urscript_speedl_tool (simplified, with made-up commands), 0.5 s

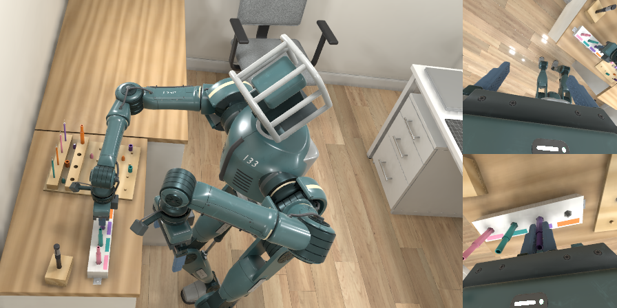R -154 1341 907, -1 100 -1, -8 1 100, 12. L 40 977 613, 0 100 0, -42 0 91, 110. Base. Camera 1428, 14 72 68, 98 -19 0

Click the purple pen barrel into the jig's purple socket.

right: speedl(in_tool([0.000, -0.001, -0.006, 0.00, 0.00, 0.00]), a=5)
right: rq_move(255)
left: speedl(in_tool([0.000, 0.000, 0.000, 0.00, 0.00, 0.00]), a=5)
left: rq_move(0)
set_base([0.000, 0.000, 0.000])
